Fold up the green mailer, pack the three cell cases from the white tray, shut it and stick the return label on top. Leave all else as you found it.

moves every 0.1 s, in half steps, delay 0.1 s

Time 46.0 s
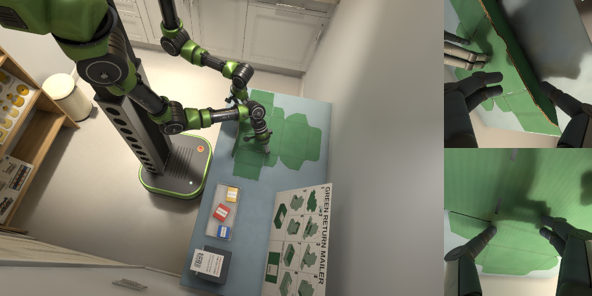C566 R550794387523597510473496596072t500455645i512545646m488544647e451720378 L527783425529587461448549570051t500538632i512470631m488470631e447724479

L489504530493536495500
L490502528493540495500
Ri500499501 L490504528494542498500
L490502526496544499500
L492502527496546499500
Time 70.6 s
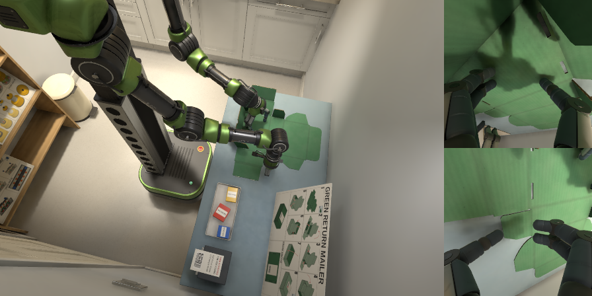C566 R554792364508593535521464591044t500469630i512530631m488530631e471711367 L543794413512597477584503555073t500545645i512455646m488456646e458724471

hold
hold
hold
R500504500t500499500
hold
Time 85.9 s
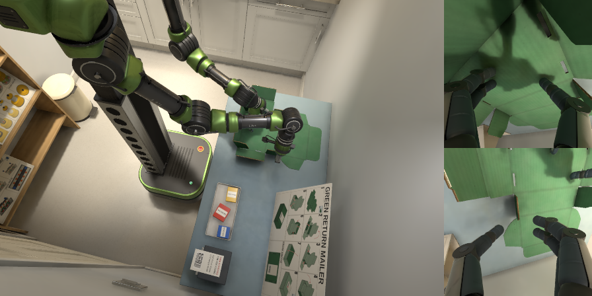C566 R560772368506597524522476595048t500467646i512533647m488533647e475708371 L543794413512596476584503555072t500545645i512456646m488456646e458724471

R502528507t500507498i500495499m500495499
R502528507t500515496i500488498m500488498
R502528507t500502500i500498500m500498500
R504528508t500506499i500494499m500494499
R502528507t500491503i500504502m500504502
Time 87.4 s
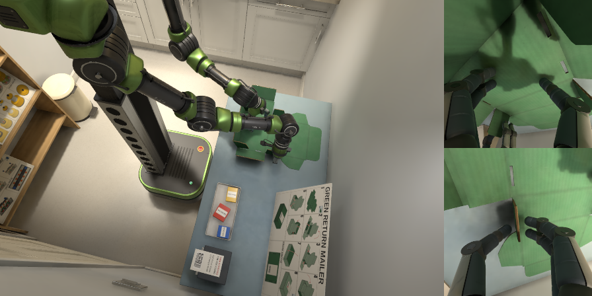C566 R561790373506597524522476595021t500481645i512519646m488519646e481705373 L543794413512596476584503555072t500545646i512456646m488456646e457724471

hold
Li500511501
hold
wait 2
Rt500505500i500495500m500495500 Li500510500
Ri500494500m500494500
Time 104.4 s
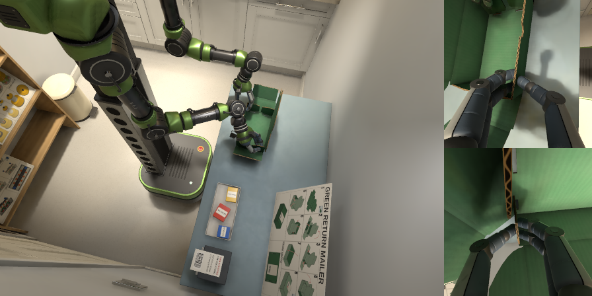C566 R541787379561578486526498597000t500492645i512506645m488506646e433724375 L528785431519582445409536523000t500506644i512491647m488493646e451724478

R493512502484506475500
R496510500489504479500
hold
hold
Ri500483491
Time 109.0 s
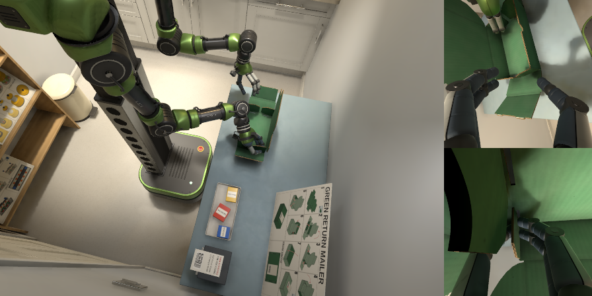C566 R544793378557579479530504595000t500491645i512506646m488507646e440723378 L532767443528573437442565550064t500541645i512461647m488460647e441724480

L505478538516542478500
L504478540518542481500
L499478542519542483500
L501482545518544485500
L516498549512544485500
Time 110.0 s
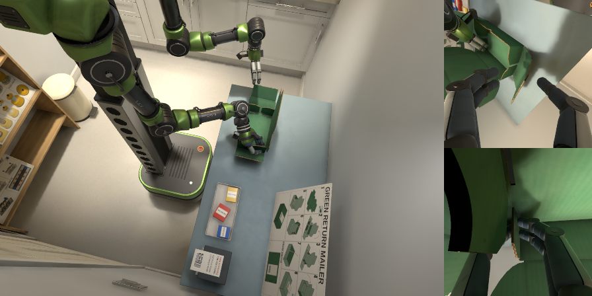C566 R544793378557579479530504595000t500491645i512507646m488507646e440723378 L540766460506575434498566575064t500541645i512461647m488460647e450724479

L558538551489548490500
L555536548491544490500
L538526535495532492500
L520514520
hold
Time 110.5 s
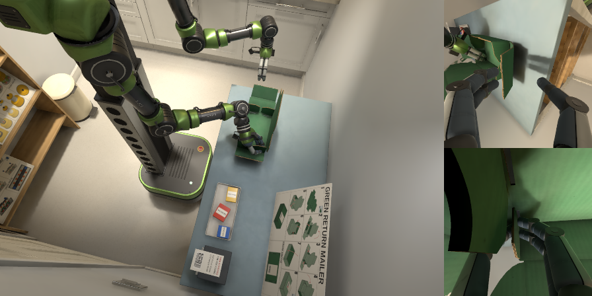C566 R544793378557579479529504595000t500491645i512507646m488507646e440723377 L551773470490570430523571567064t500541645i512461647m488460647e466723482

hold
hold
hold
L499498497500500500500
Rt500509497i500495499m500494498 L499502497
Rt500517492i500489495m500488495 L498520493497500501500
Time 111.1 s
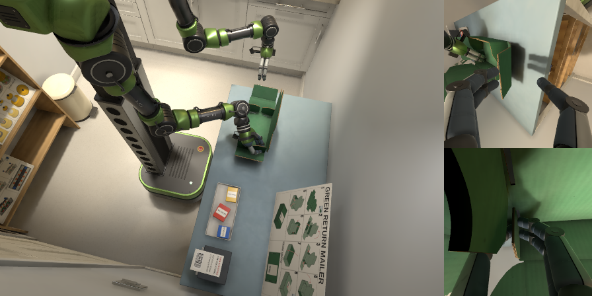C566 R544793378557579479530504595000t500491645i512507646m488507646e440723378 L551774470490570430525570567064t500541645i512461647m488460647e467722482

Rt500525486i500482491m500481491 L499538491496502500500
Rt500525485i500481490m500481490 L499554487496502500500
Rm500481490 L498556482493502502500
Ri500481490 L491536456489502502500
R496504499 L482510427483502505500
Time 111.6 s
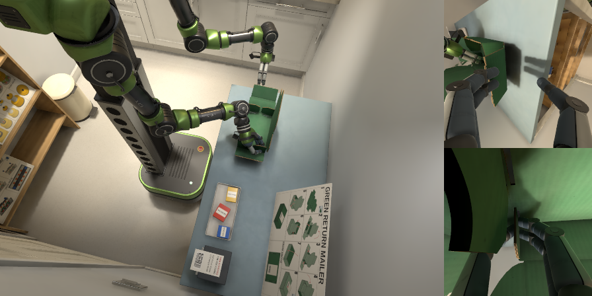C566 R544793378557579479530504595000t500493644i512507646m488506646e440723378 L551782468488568428525573564064t500541645i512461647m488460647e468722482

L474490403479502505500
L469482393476502506500
L467486388475502506500
L469494388474502507500
L473498405
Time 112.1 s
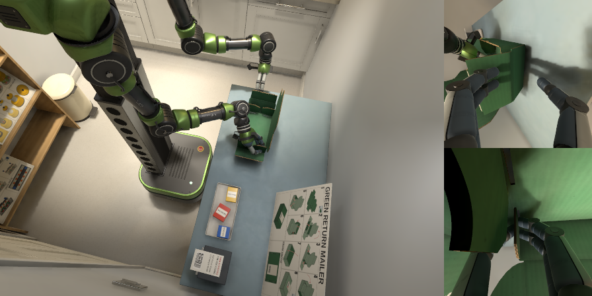C566 R544793378557579479530504595000t500492644i512507646m488506646e440723378 L546781449485556419523582552064t500541645i512461647m488460647e466723480

L476498427492500504500
L480496446504500501500i500499500
L481496454508500501500
L487496461515498499500
L489496466522498499500
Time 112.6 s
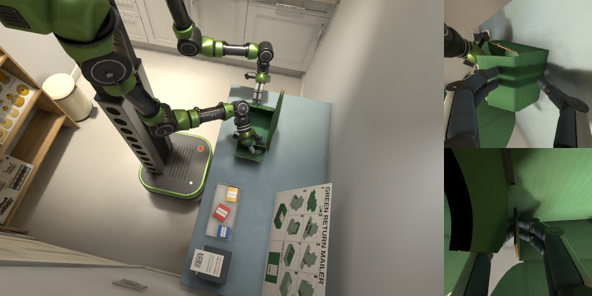C566 R544793378557579479530504595000t500492644i512507646m488506646e440723378 L542780435483554417521584550064t500541645i512460647m488460647e463723478

L492494469526498499500
L493496472529498498500
R496506499 L496498477529498496500t500496500i500503500m500503500
L495502483530498494500t500491499i500507499m500507499
L496504488528498493500t500487498i500511499m500510499
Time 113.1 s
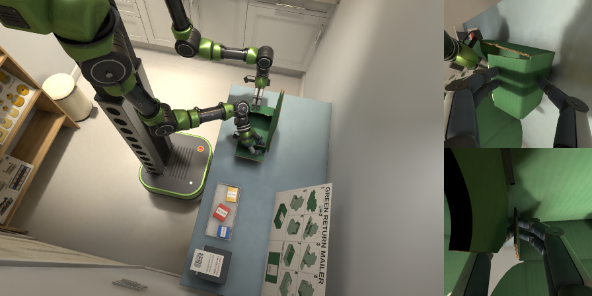C566 R544793378557579479530504595000t500493644i512507646m488506646e440723378 L541780430485568428521574564062t500540645i512460647m488461647e461723476

L497506490528498493500t500494500i500505500m500504500
L497506490528500493500t500495500i500505500m500503500
L497506490527500495500i500502500m500501500
L497506490527500495500t500494499i500504500m500503500
L497506490527498495500t500496500i500502500m500502500
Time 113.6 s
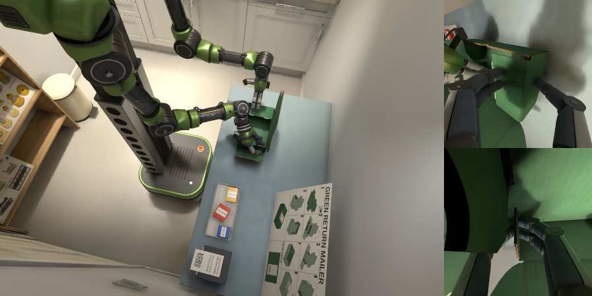C566 R544793378557579479530504595000t500492644i512507646m488506646e440723378 L541781429488581442523559577051t500535645i512466646m488468646e461723475

L497508490527498495500t500499500i500501500m500501500
L499508491529498496500t500501500i500499500m500499500
L499508491529500496500
L499508491529500496500t500499500i500501500m500501500
L498510493532500495500t500494500i500504500m500505500
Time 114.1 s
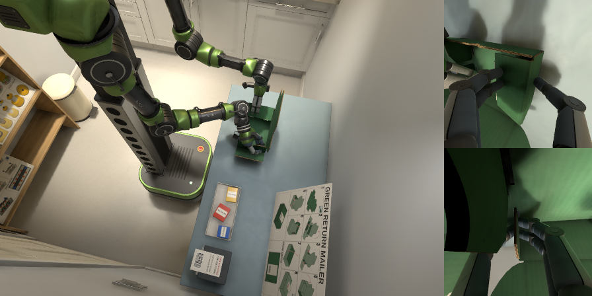C566 R544793378557579479530504595000t500493644i512507646m488506646e440723378 L541783428491591459524542587051t500535645i512467646m488468646e463723472

L499510497534500495500
L500510500
L499514504514500497500t500494499i500503500m500504500
L499520504501500485500i500504499m500505499
L496526505494500470500t500495499
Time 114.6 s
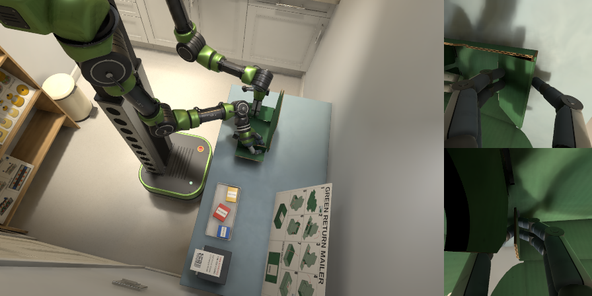C566 R544793378557579479530504595000t500493644i512507646m488506646e440723378 L541785429494596474525526593042t500530645i512471646m488471646e465722469

L495526502490500458500i500504500m500505500
L495520502488500453500m500503500
L495516502486500450500t500497500i500503500
L495514502486500452500t500495500i500504500m500503500
L497510503488500464500t500494499i500505499
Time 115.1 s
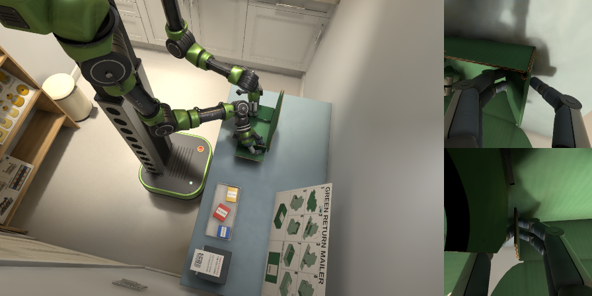C566 R544793378557579479530504595000t500493644i512507646m488506646e440723378 L541789429520593468532524592035t500527644i512474646m488476646e453724476

L499508504492500476500t500494499i500506499m500504499
L500504504t500493499i500506499m500505499
L500504504498500493500t500493499i500506499m500505499
L500504504498500495500t500492498i500507499m500505499
L500504504498500495500t500492498i500508499m500505499
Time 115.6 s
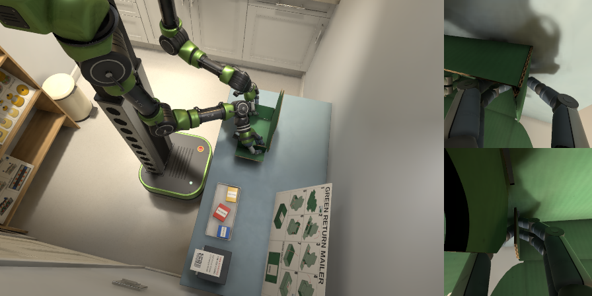C566 R544793378557579479530504595000t500493644i512507646m488506646e440722378 L542791430533588465535523591025t500522644i512478645m488482645e446724480

L502504505498500495500t500491498i500509498m500506499
L502502505500500496500i500510498m500506499
L500502504500500496500t500491498i500511497m500508498
Lt500491497i500512496m500509497
Lt500490497i500513496m500510496
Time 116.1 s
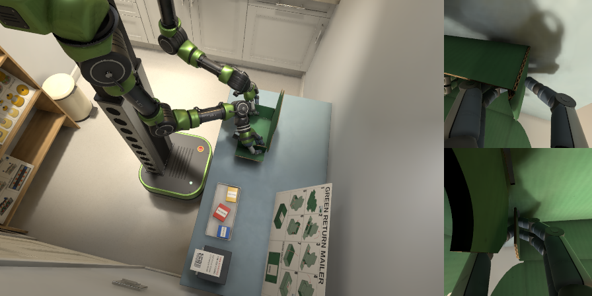C566 R544793378557579479530504595000t500493644i512507646m488506646e440722378 L542791431535586464536523590020t500518643i512480646m488483645e445724481

Lt500490497i500514496m500511496
Lt500489497m500512496
Lt500488496i500514496m500512496
Lt500487495i500515495m500513495
hold
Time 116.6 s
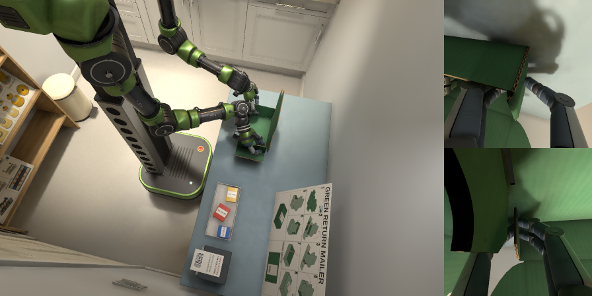C566 R544793378557579479530504595000t500493644i512507646m488506646e440722378 L542791431536586464536523590017t500517643i512481646m488484645e444724481

Lt500485494i500516494m500514494
hold
Lt500484494i500517494m500515494
hold
Lt500483493i500517493m500516493
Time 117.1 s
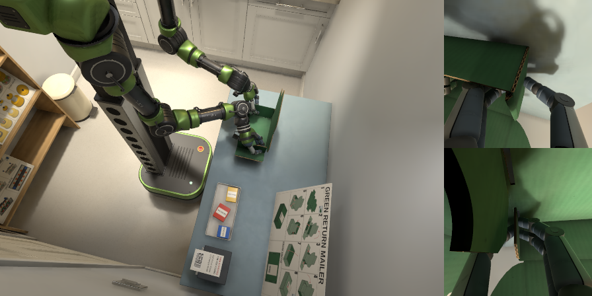C566 R544793378557579479530504595000t500493644i512507646m488506646e440723378 L542791431536586464536523590014t500516643i512483646m488486645e444724481

hold
Lt500482492i500518492m500517492
Rt500521488i500482491m500482491
Rt500510495i500492496m500492496 Lt500483494i500517493m500516493
Rt500499500i500501500m500501500 L500500500t500485495i500515494m500515494
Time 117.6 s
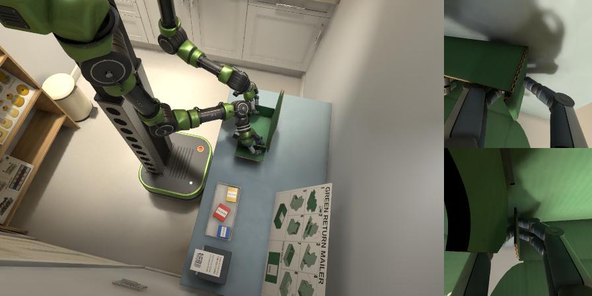C566 R544793378557579479530504595000t500492644i512507646m488506646e440723378 L542791432536586464536523590013t500515643i512484645m488487645e444724481

Rt500498500i500502500m500502500 L500502500t500487495i500514494m500514494
Rt500498500i500503500m500503500 Lt500487495
Rt500497500i500504500m500504500 L498504499t500488496i500513495
R496502499t500490500i500511500m500510500
R483484505t500487500i500516501m500512500 Lt500489496m500513494
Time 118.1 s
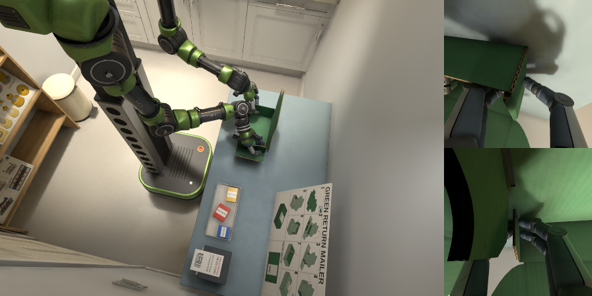C566 R544793378557580479530504595004t500489645i512509645m488510646e440722378 L542791432536586464536523590013t500515643i512484646m488487645e444724481

R466458511t500487500i500517501 L498504499
R451434518t500490501i500510501m500506501
R444420520t500499501i500500501m500500501
R456426526509496505500t500503500i500496500m500496500
R477440532520490514500t500505500i500495500m500495500
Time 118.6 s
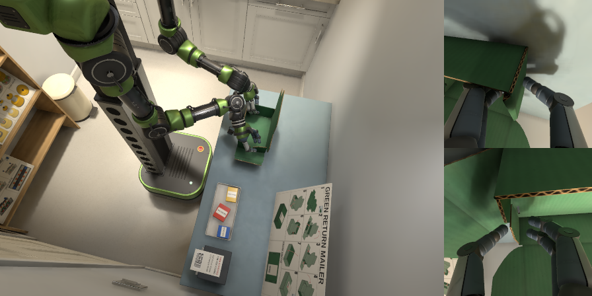C566 R536784381556580479529504595030t500475646i512524647m488520647e433724376 L542792432536586464536523590012t500515643i512484646m488487645e444724481

R501452539533484521500t500505500i500495500
R513460541539480523500t500504500i500495500 Lt500490497
R517462540540478525500t500501500i500499500 L498504499
R517462540540476525500t500505499i500496499m500495499
R518462543542476526500t500501500i500499500m500499500
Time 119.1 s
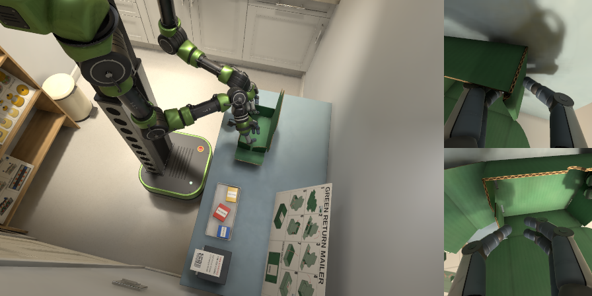C566 R536775389546589503519487597019t500481645i512518647m488516647e432724375 L542792432536586464536523590012t500515643i512485646m488487645e444724481

R518462543542476524500t500505499i500495499m500496499
R518464543542476524500t500500501i500499500m500502500
R518464543540476523500
R527470561534478519500
R537478584525478513500t500499500
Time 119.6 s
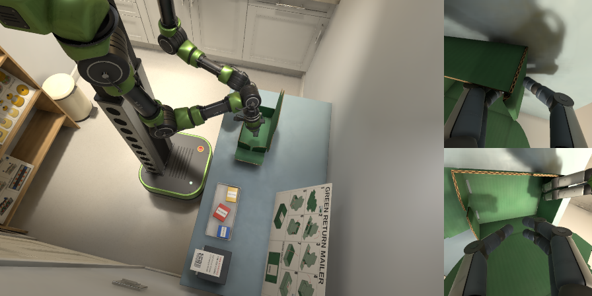C566 R540768398527590534508462592015t500483646i512516646m488515646e441722376 L542792432536586464536523590012t500515643i512485646m488487645e444724481

R546486606517480506500
R552490619513480500500
R552492624511482500500 Lm500514494
R552492624511482500500
R544510606509486499500
